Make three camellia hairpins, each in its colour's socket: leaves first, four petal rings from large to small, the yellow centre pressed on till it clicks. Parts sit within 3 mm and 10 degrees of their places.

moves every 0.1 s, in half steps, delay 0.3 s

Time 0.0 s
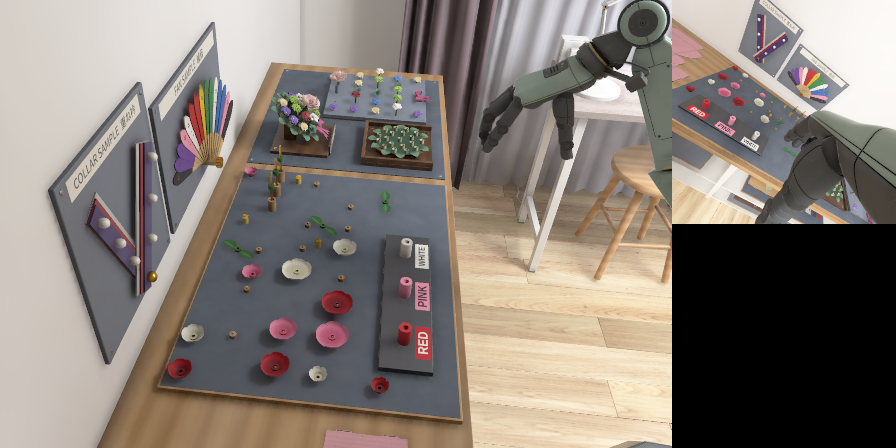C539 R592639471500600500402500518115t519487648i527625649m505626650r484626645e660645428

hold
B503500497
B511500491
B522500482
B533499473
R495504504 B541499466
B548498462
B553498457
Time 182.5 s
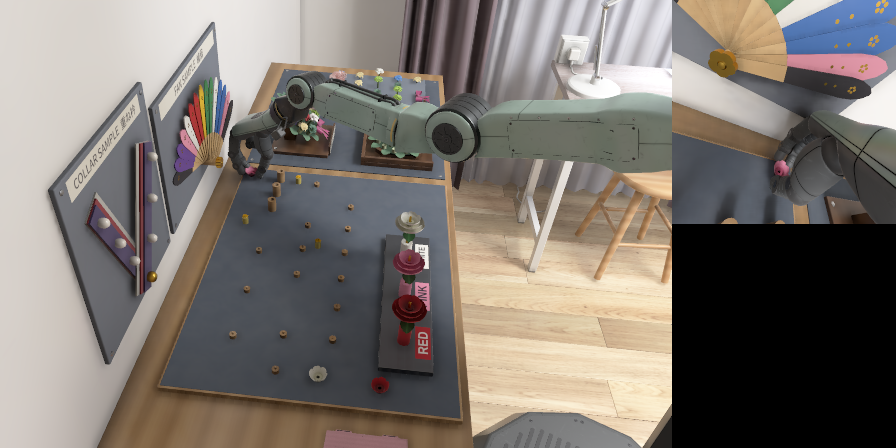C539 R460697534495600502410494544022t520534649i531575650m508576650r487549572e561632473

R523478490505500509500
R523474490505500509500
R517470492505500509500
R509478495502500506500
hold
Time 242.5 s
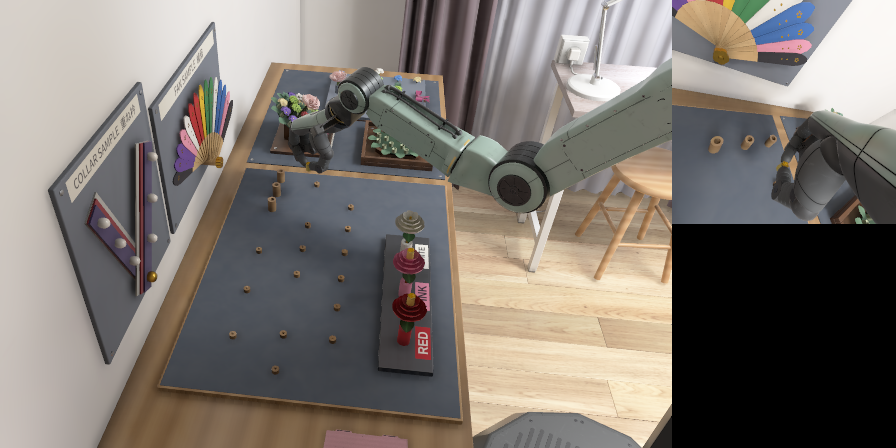C539 R495686521499600500433499574000t522541628i525567630m508553577r487551568e587643453

R567478423499484498500
R567480423499484498500
R568482422498484497500
R568482422498484497500
R567480423498484497500
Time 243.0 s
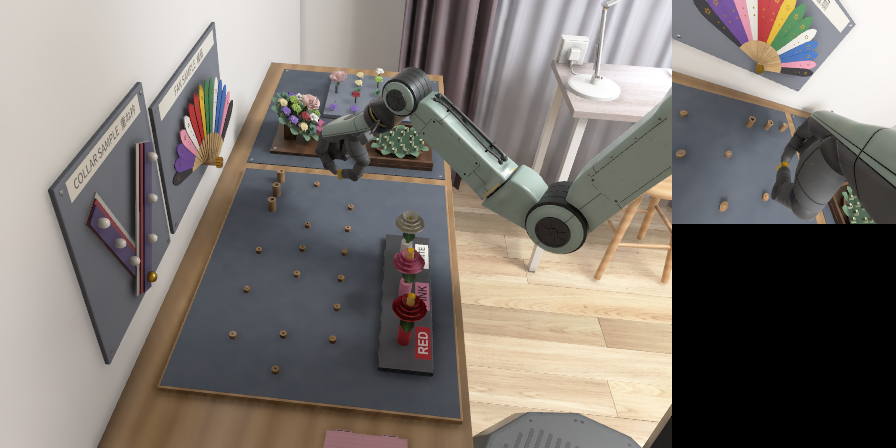C539 R512678501499600501423498564001t522541628i525567630m508554576r486552567e603655441

R567480423498484497500
R565480424497484500500
R562482429497486500500
R552486440498488497500
R539488452498490497500
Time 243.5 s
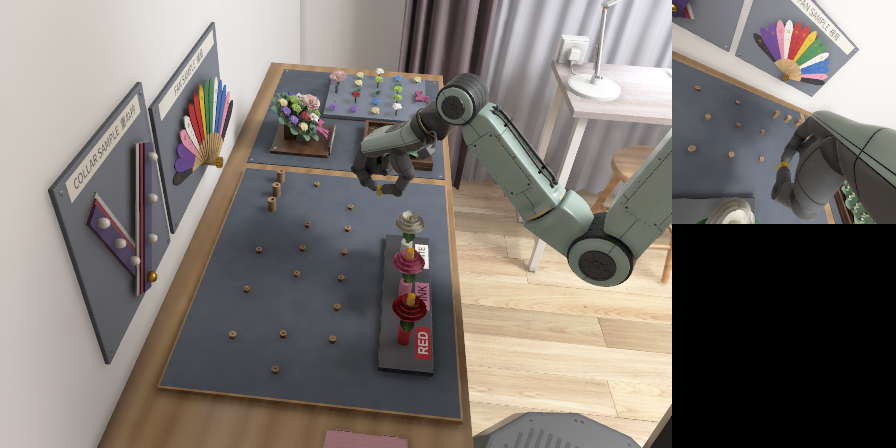C539 R529673482500600501415499553001t522541628i525567630m508554576r486552567e619662429

R525494470499494498500
R515498483499496498500
R507500492
hold
R500500500
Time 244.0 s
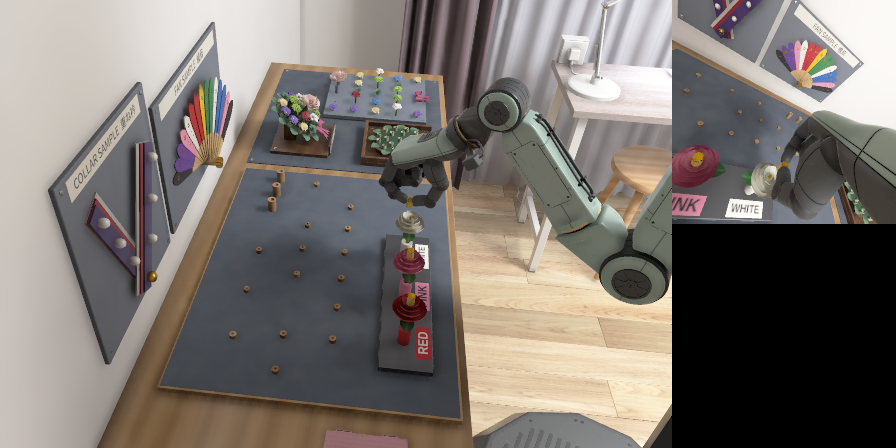C539 R542669467499600501410499544001t522541628i525567630m508554576r486552567e630664422

hold
hold
R500504500
R500510497t502504499
R500516497
R500518500
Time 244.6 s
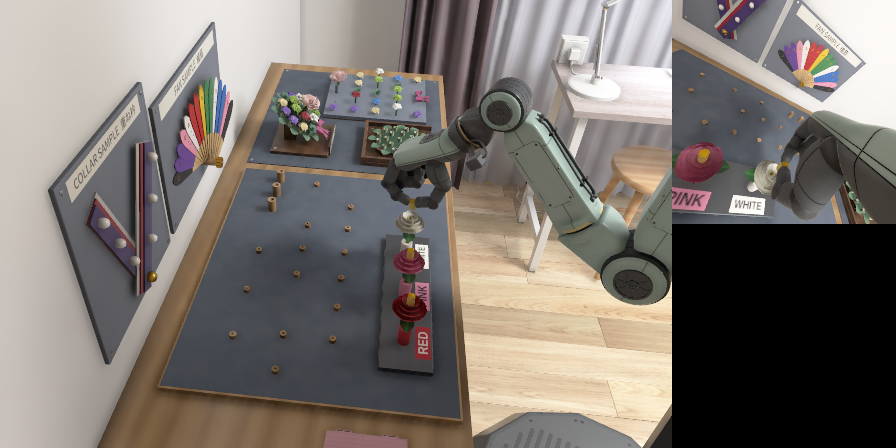C539 R543669466500600500410500544001t522541628i525567630m508554576r486552567e631664422

R498516501
R498512501
R500510500
R500510500
hold
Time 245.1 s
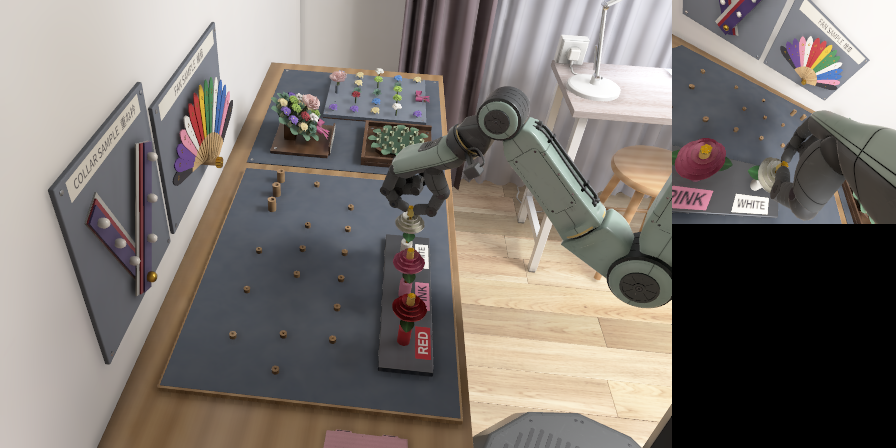C539 R543672466500600500410500544001t523541628i525567630m508554576r486552567e633664420

hold
hold
Rt500502499i500498499
Rt500501500i500499500
Rt500499500i500501500
Rt500499500
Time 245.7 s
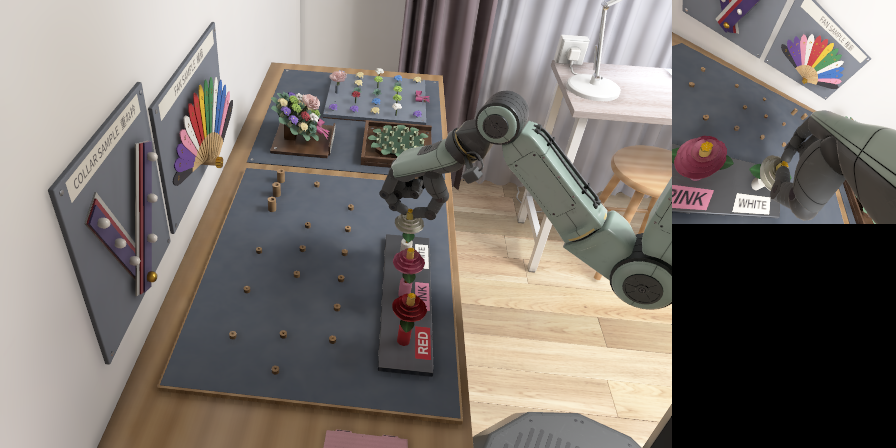C539 R543674466500600500410500544001t523541628i525567630m508554576r486552567e634664420

Rt500499500i500501500
Rt500499500i500501500
Rt501496500i500504500
hold
Rt500498500i499504500m500499504r500499503
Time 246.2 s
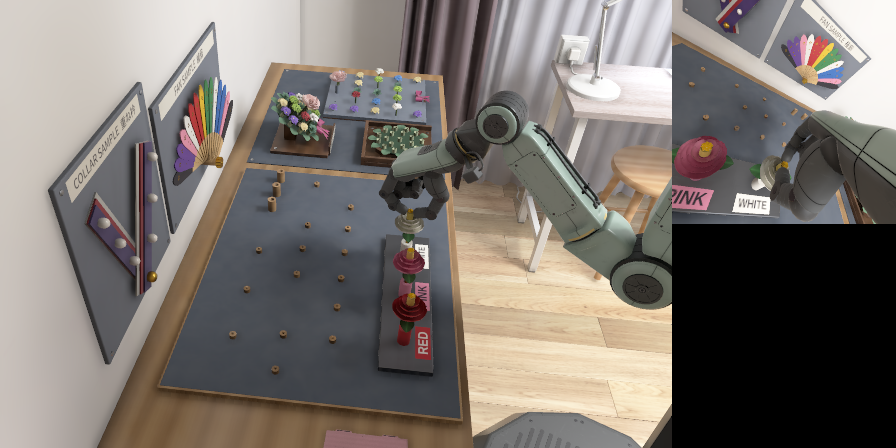C539 R543674466500600500410500544003t523539629i525569631m508554576r486552567e634664420

Rt499501500i499503500m500500507r500499506
R501492502t499502500m500500507r500499506
R500478503t499502500m500500507r500499507
R499476506500500497500m500499506r500499506
R497486510m500499505r500498505
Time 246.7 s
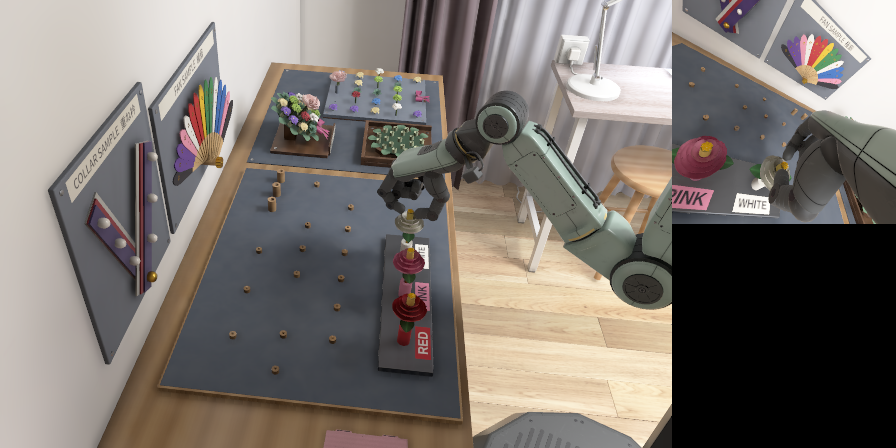C539 R543674466500600500410500544008t523536629i524574631m508553581r487550572e634664420

R497494510500500497500
R499498506500500497500
hold
hold
R489504496
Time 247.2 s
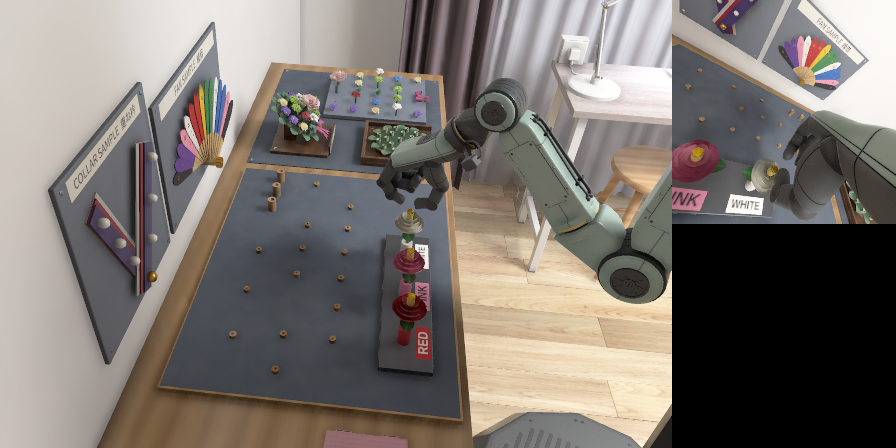C539 R543670468502600500410502544006t522538629i524575631m508552589r487548579e630664422

R481506495
R483508498
R492510499
R502512499499500498500
R506514498
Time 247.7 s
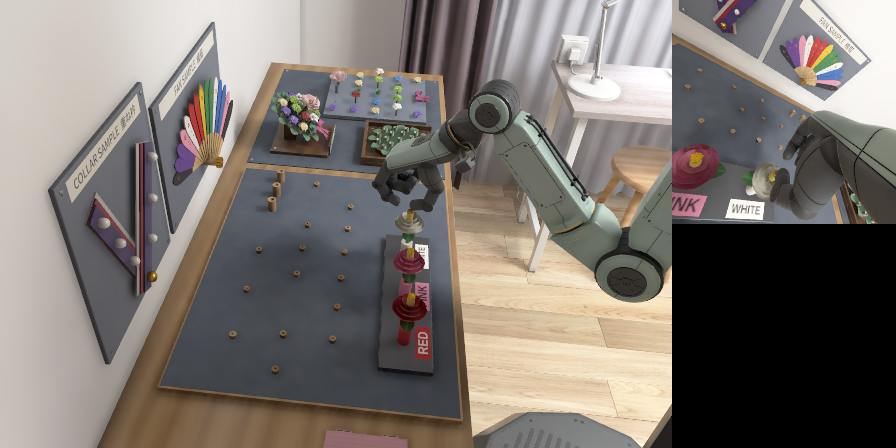C539 R540671467503600500410502544006t522538629i524575631m508552589r487548579e628663423

R503520498499500496500
R502524499
R500528500498500497500t500497504
R500532500498500497500t500496505
R500532500t501495506
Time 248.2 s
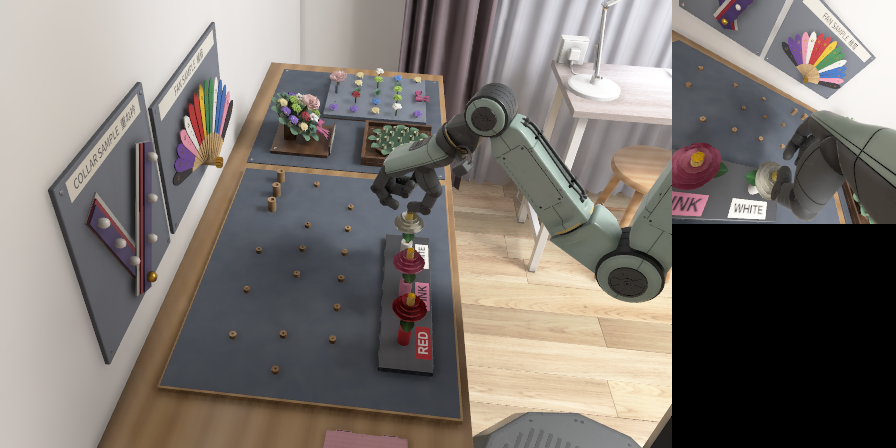C539 R540673467504600500410504544003t522541625i524575631m508552589r487548579e628663423

Rt501494507
Rt501494508
Rt501493509
R500528500t501489511i499502500
R500518500500500500500t501484511i499506500
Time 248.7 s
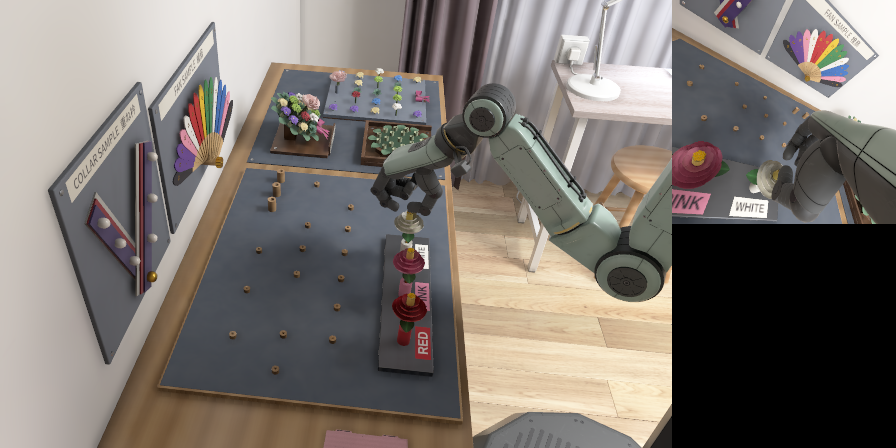C539 R540674467505600499410505544003t522541624i524575631m508552589r487548579e628663423

R500508500501500502500t502479511i499509500
R498500501502500503500t502476508i499510500
R500490500504498505500t502477505i499507499
R498480501501492504500t501484502
R495466506500486503500t500501497i500502500
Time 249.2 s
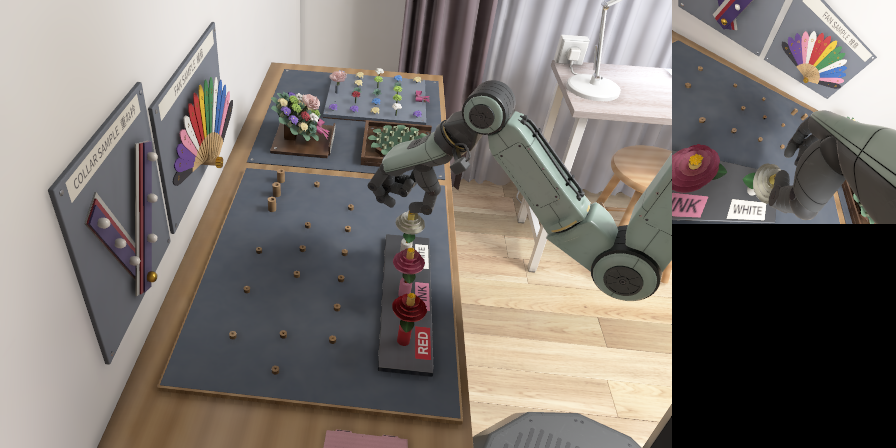C539 R540672467504600499410504544016t522532630i523582631m508552589r487548579e627663423

R488456514500476503500t499509495
R482456522500468503500t499510496
R478460524500468503500
R480466523500472503500
R488476517498480501500
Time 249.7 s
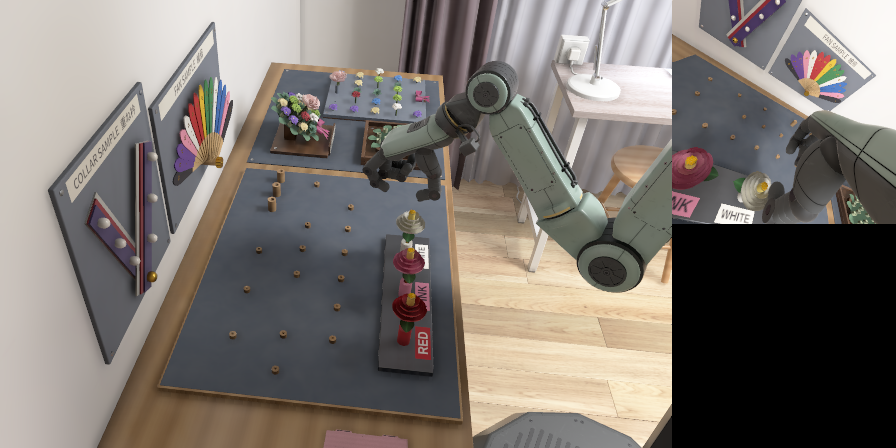C539 R537664469501600500405501530031t523520630i522588630m508552589r487548579e622662427

R495486509498488501500
R497494502
hold
R500500500
hold
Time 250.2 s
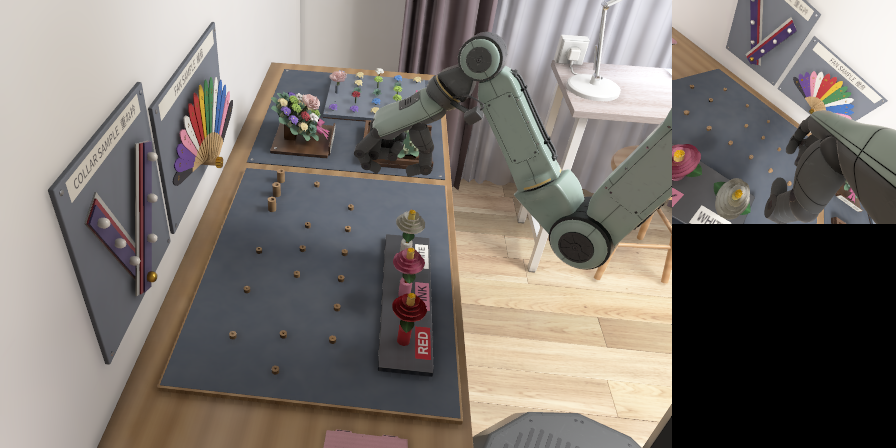C539 R534657474500600500401500511027t522524629i522588630m508552589r487548579e613659437

hold
hold
hold
hold
hold
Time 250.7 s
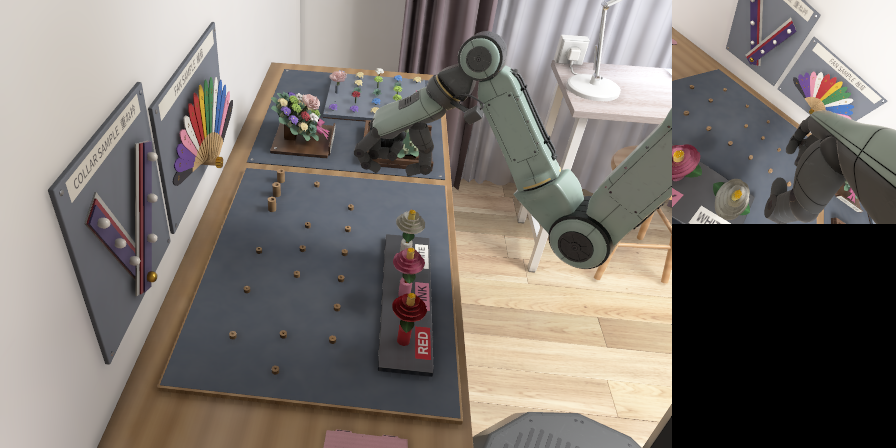C539 R534657474500600500401500511027t522524629i522588630m508552589r487548579e613659437

hold
hold
hold
hold
hold
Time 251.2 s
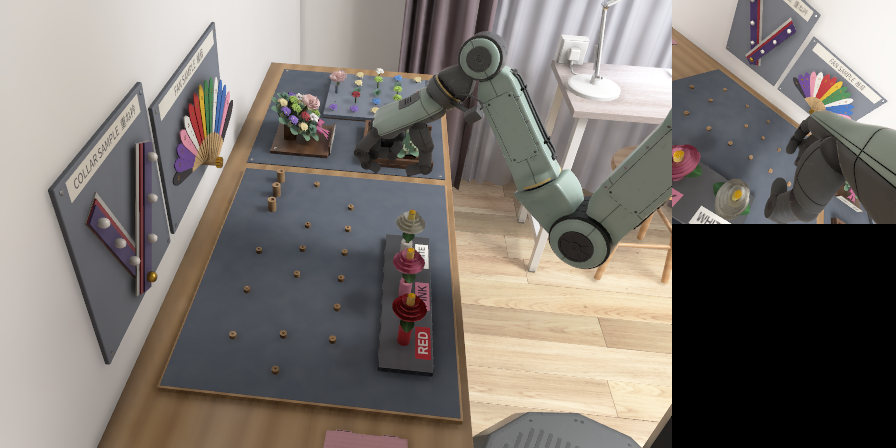C539 R534657474500600500401500511027t522524629i522588630m508552589r487548579e613659437

done
